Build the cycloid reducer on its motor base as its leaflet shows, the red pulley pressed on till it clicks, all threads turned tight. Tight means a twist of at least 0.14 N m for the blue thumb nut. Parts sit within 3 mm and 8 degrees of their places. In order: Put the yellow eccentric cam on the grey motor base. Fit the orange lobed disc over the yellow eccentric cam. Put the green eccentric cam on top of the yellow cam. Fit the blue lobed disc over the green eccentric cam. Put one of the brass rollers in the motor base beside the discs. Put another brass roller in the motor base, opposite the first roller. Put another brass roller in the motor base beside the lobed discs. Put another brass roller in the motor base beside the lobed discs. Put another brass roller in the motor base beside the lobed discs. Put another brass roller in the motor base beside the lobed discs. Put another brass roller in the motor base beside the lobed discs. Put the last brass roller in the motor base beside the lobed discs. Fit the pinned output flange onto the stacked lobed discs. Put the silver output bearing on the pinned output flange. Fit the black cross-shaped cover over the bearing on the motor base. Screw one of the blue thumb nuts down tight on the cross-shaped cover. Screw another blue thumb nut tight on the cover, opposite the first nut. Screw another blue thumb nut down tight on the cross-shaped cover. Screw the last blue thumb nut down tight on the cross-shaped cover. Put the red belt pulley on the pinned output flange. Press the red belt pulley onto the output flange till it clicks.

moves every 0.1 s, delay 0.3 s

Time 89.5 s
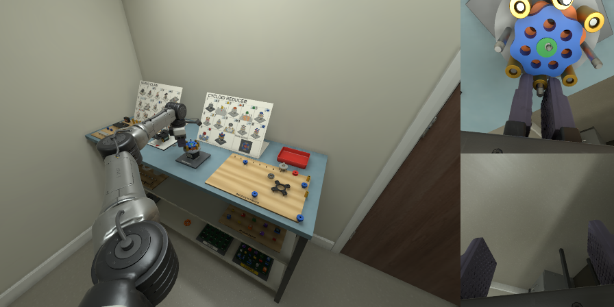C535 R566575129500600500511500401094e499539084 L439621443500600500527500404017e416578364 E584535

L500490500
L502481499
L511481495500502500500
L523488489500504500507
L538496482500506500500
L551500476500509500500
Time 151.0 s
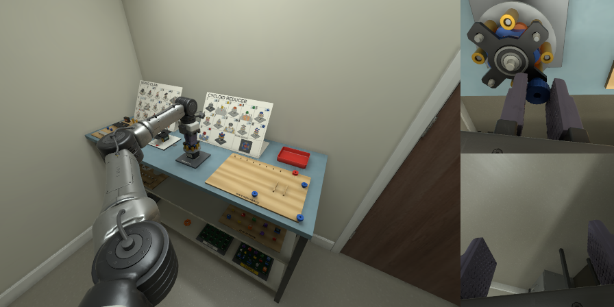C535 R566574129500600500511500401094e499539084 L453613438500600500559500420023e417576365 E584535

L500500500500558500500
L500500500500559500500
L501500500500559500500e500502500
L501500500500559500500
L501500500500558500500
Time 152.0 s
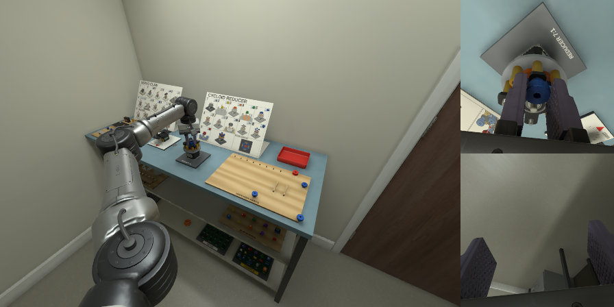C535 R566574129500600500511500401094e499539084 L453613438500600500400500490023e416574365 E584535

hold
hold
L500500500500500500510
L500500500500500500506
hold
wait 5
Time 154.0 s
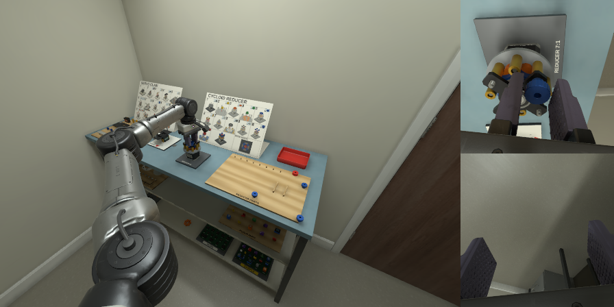C535 R566575129500600500511500401094e499540084 L453614438500600500441500419029e416575365 E584535

L500500500500441500500
L500500500500441500500
L500500500500441500500e500504501
L500500500500441500500
L500500500500441500500
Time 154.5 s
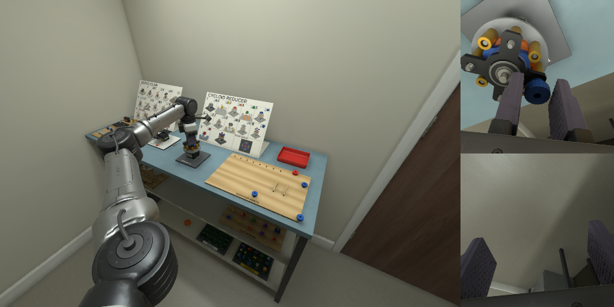C535 R566574129500600500511500401094e499539084 L453613438500600500557500418029e416575365 E584535

L500500500500441500500
L500500500500441499500
L501500500500441500500e500503500
L500500500500441500500
L500500500500441500500
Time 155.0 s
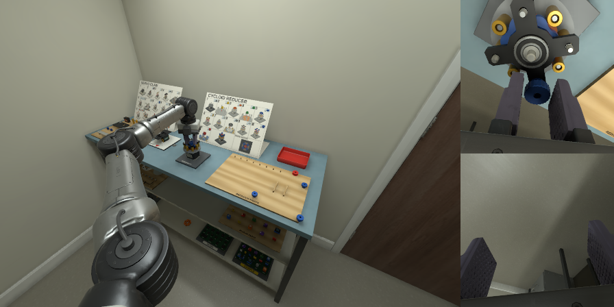C535 R566575129500600500511500401094e499540084 L453614438500600500599500515029e416576365 E584535

L500500500500441500500
L500500500500440500500e501504500
L500500500500441500500
L500500500500441500500
L500500500500441500492
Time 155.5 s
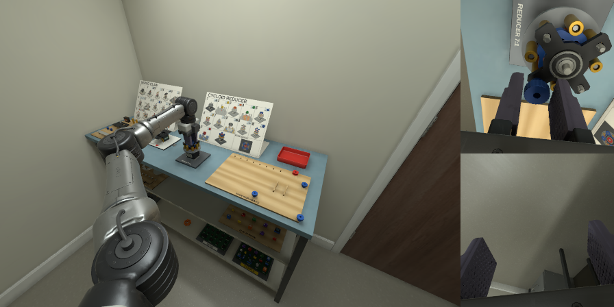C535 R566574129500600500511500401094e499539084 L453613438500600500540500592029e417577365 E584535

L500500500500441500500e501504501
L500500500500468500500
L501500500500515500500
L500500500500548500500
L500500500500558500500
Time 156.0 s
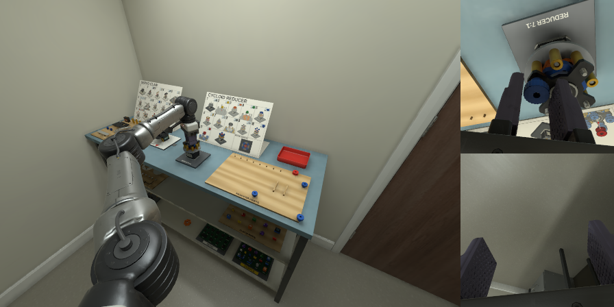C535 R566574129500600500511500401094e499539084 L453613438500600500438500579029e417578365 E584535

L500500500500559500500
L500500500500560500497
L499500500500559500500
L500500501500559500500e499500500
L500500501500559500500
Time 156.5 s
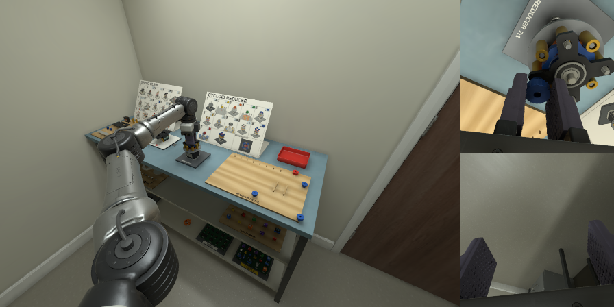C535 R566574129500600500511500401094e499539084 L453613438500600500535500594023e417576365 E584535

L500500501500560500500
L500500501500559500500
L500500501500559500500
L500500501500559500500e500501501
L500500501500559500500
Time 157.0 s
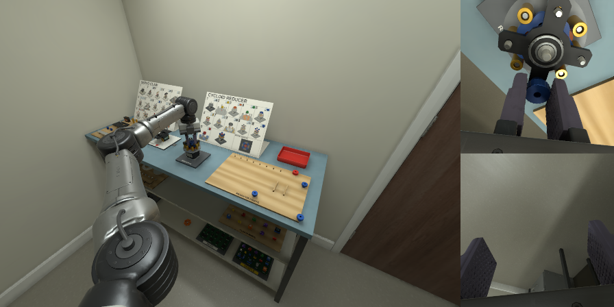C535 R566574129500600500511500401094e499539084 L453613438500600500598500520023e417576365 E584535

L501500501500559499500
L501500501500559499500
L501500501500559500500
L501500501500559500500e500501499
L501500501500559500500
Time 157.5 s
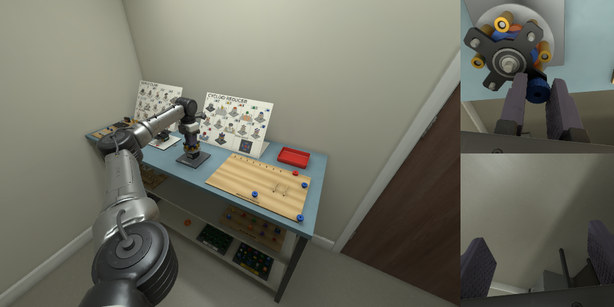C535 R566575129500600500511500401094e499540084 L453614438500600500561500421023e416576365 E584535

L501500500500560500500
L501500500500560499500
L501500500500559499500
L501500500500559500500
L501500500500559500500e501502501
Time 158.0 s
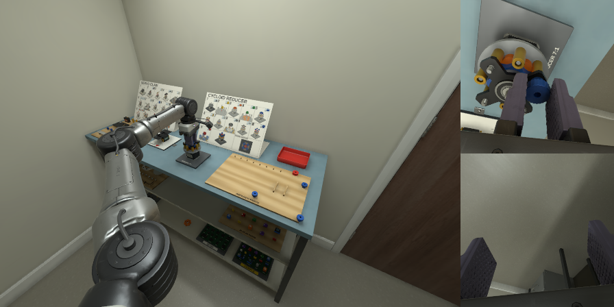C535 R566575129500600500511500401094e499539084 L452614438500600500445500416023e416575365 E584535

L501500500500559500506
L501500499500559499500
L501500499500533499500
L500500500500485500500
L499500500500452500500
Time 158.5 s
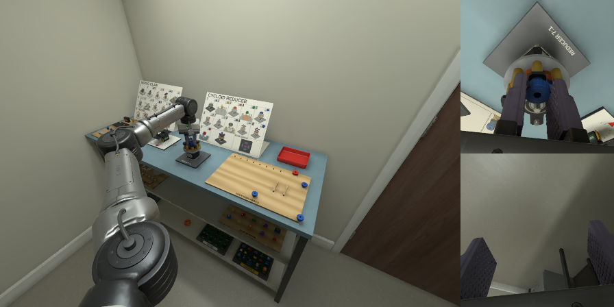C535 R566574129500600500511500401094e499539084 L453614438500600500400500501023e417575365 E584535

L499500500500441500500e500504501
L499500500500440500500
L500500500500441500500
L500500500500441500500
L500500501500441500500
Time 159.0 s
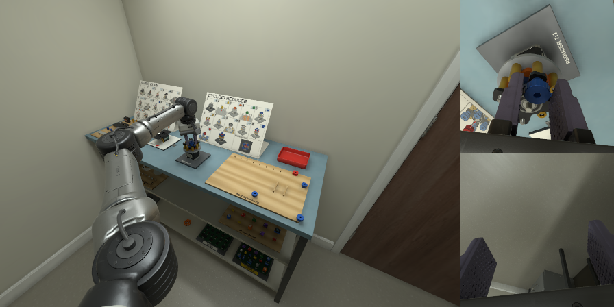C535 R566574129500600500511500401094e499539084 L453614438500600500418500443029e416576365 E584535

L500500500500441500500
L500500500500440500500e500502500
L500500500500441500500
L500500500500441500500
L500500500500441500500
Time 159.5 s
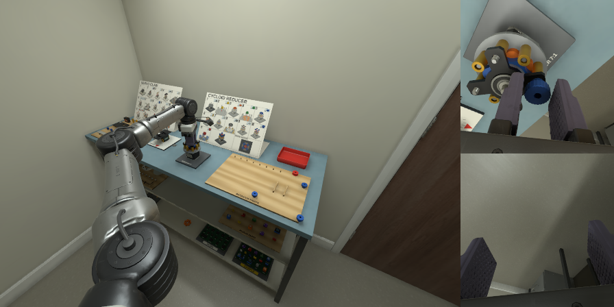C535 R566575129500600500511500401094e499540084 L453614438500600500504500400029e416575365 E584535

L500500500500441500500e500504501
L500500500500441500500
L500500500500441500500
L500500500500441500500
L500500500500441499500
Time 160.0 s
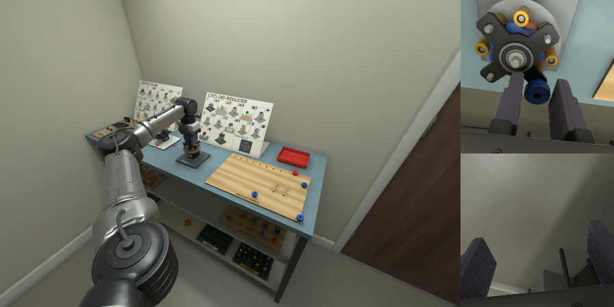C535 R566574129500600500511500401094e499539084 L453614438500600500592500461029e416576365 E584535

L500500500500440499500e501504500
L500500500500440500500
L501500500500441500500
L500500500500442500500
L500500500500441500500
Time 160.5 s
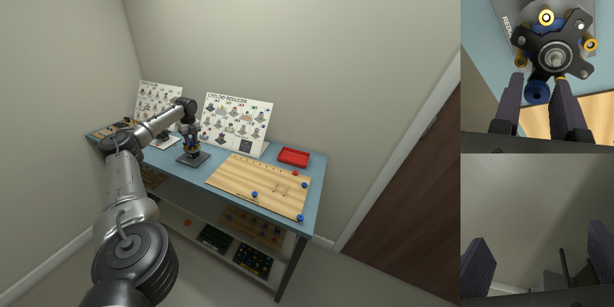C535 R566574129500600500511500401094e499539084 L453614438500600500575500566029e416577365 E584535

L500500500500441500500e501504500
L500500500500441500492
L500500500500441500500
L500500500500454500500
L500500500500478500500
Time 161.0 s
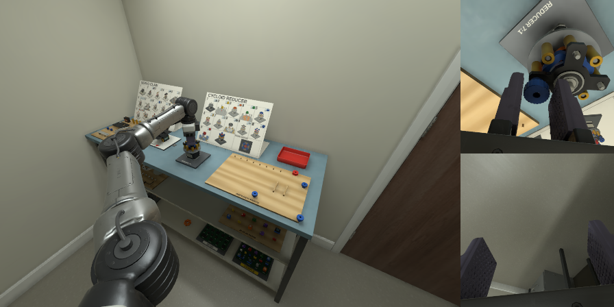C535 R566574129500600500511500401094e499539084 L453614438500600500463500593029e417578365 E584535

hold
hold
L500500500500500500497
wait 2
L500500500500525500500
L500500500500550500500e500500500
L500500500500559500500
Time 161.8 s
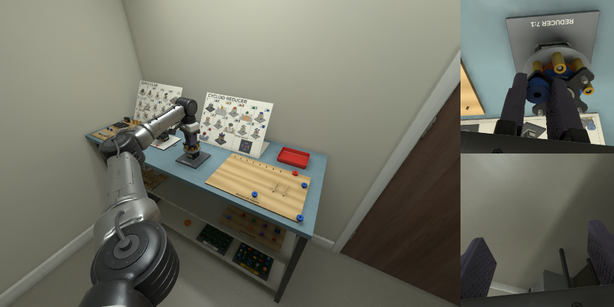C535 R566575129500600500511500401094e499540084 L453614438500600500428500570023e417579365 E584535

L500500500500559500500
L500500500500559500500
L500500500500559500500
L500500500500559500500e501502500
L500500501500559500500
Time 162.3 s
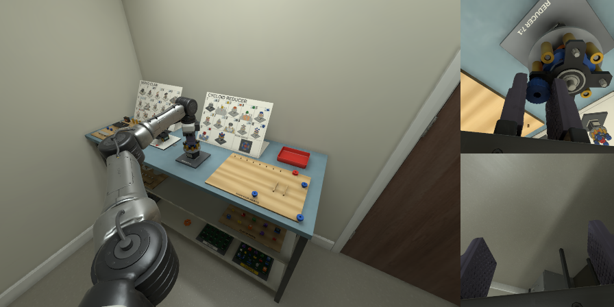C535 R566574129500600500511500401094e499539084 L453614438500600500513500599023e417577365 E584535

L500500501500559500500
L500500501500559500500
L500500501500560500500
L500500501500559500500
L500500501500559500500
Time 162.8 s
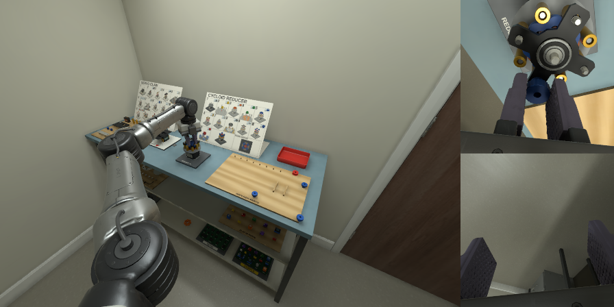C535 R566575129500600500511500401094e499540084 L453614438500600500595500532023e417577365 E584535

L501500501500559500500e500501500
L501500501500559500500
L501500501500560500500
L501500501500559500500
L501500501500559500500
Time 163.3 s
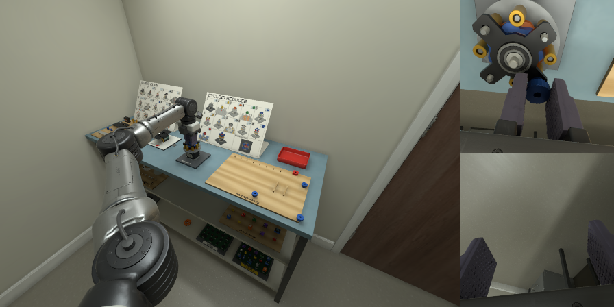C535 R566575129500600500511500401094e499539084 L453614438500600500577500437023e416576365 E584535

L501500500500559499500
L501500500500559499500e499502499
L501500500500560500500
L501500500500559500500
L501500500500559500500
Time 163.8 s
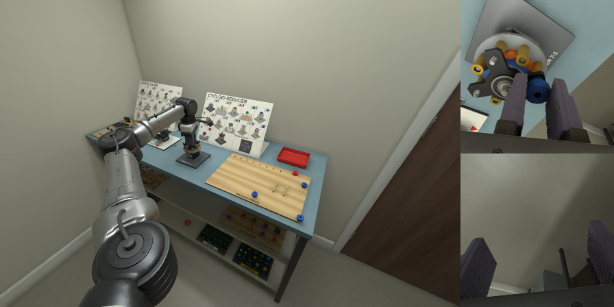C535 R566575129500600500511500401094e499540084 L452614438500600500477500403023e416575365 E584535

L501500500500559500506
L501500500500559500500
L501500500500551500500e500503500
L500500500500510500500
L500500500500465500500
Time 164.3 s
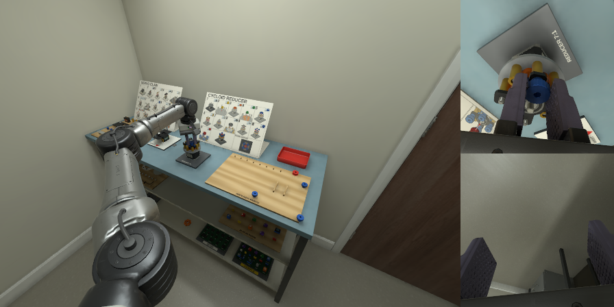C535 R566574129500600500511500401094e499539084 L453614438500600500402500479023e417574365 E584535

L500500500500444500500
L500500500500441500500
L500500500500441500500
L500500500500440500500e500502500
L500500500500440500500
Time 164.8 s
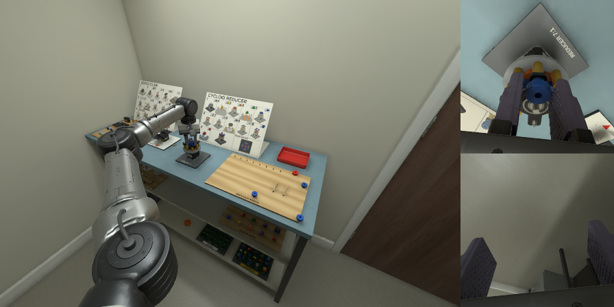C535 R566575129500600500511500401094e499539084 L453614438500600500404500473029e417575365 E584535

L500500500500441500500
L500500500500441500500e499503499
L500500500500441500500
L500500500500441500500
L500500500500441500500
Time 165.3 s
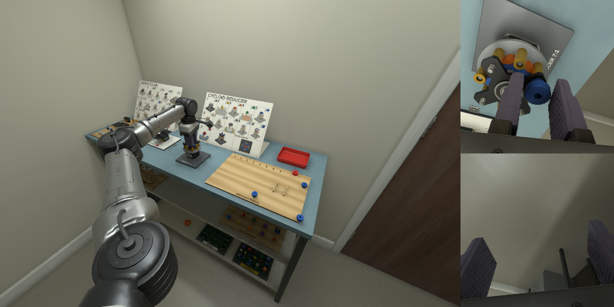C535 R566574129500600500511500401094e499539084 L453614438500600500493500400029e417576365 E584535

L500500500500441500500
L500500500500441500500e500503501
L500500500500441500500
L500500500500441500500
L500500500500441500500
